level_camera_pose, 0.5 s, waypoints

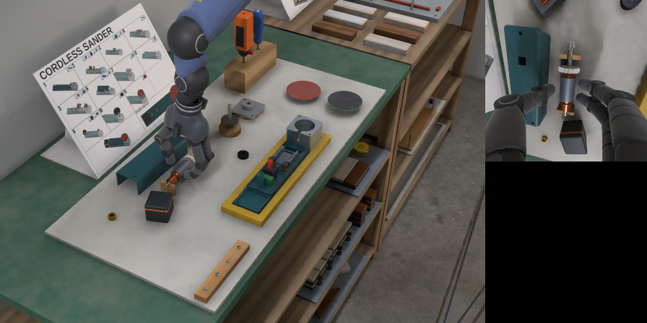R -154 1097 1338, -15 99 9, 86 17 -49, 39, tips 0 -31 176, 15 30 178, -15 30 178. Base. Camera 1158, 0 63 77, 100 0 0
R462774585485599509586517451039t500500500i500500500m500500500 B500500500

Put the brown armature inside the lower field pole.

R462777584485598509586517451039
